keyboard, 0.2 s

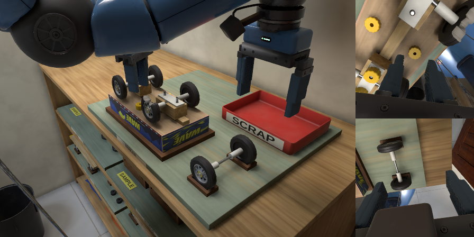R 151 223 433, 0 100 0, 60 0 -80, 94. L -113 292 664, 0 100 0, -47 0 -88, 35. Base. Camera 1248, -2 52 86, 100 3 0

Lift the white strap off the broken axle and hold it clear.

L> d19 r15 s6 e7
